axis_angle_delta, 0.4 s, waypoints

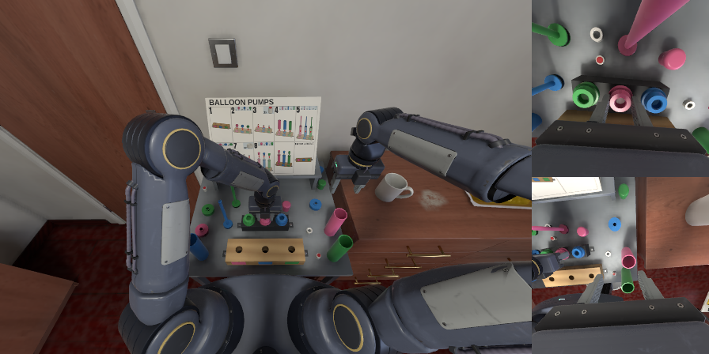R 375 -239 283, 0 0 -100, 0 -100 0, 62. L 388 0 74, 0 0 -100, 0 -100 0, 38. Base. Camera 49 -2 744, 63 0 -78, 0 -100 0

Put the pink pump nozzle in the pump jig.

right position: 0.5 7.3 -7.6; rotation: -0.70 -0.48 0.52 0.1
left position: -1.1 0.9 7.8; gripper: 0.0
base: 0.0 0.0 0.0
